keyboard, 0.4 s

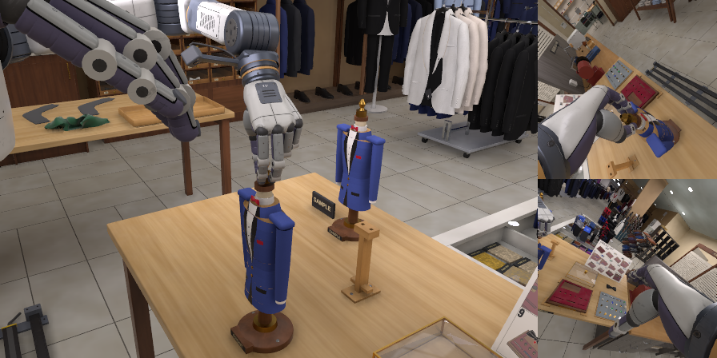R -106 91 238, 32 94 12, 88 -34 33, 96, tips 15 -12 123, 21 106 124, 4 106 125, -13 107 122, -28 104 102. L -8 286 679, 0 100 0, -32 0 95, 16, tips 16 -31 124, 23 -62 125, 6 -63 125, -10 -41 57, -22 -42 51. Camera 1458, 0 40 92, 100 0 0

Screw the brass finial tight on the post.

L> w1 e41 x15 ring 0 -2 -1
